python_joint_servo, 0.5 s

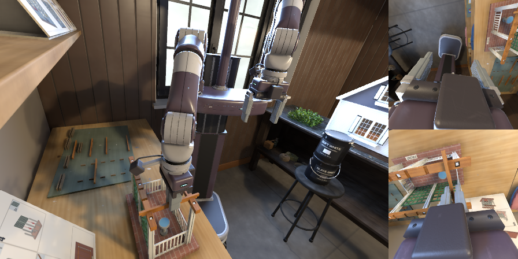R joints 10 58 11 61 0 50 -120, 579 -278 1057, 0 0 -100, 94 34 0, 12. L joints -28 18 11 95 0 55 28, 414 0 1243, 0 0 -100, 0 -100 0, 94. Torso joints 897. Base. Camera 900 -308 1448, -87 17 -46, 14 98 11
right.servo_j([0.168, 1.004, 0.198, 1.071, -0.001, 0.869, -2.086])
right.gripper.move(0.012)
left.servo_j([-0.491, 0.311, 0.198, 1.666, -0.001, 0.967, 0.491])
left.gripper.move(0.094)
torso.move(0.897)
base.move(0.000, 0.000, 0.000)

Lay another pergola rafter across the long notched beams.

right.servo_j([0.228, 0.820, 0.247, 1.239, 0.000, 0.834, -2.146])
left.servo_j([-0.491, 0.309, 0.198, 1.668, -0.001, 0.966, 0.492])
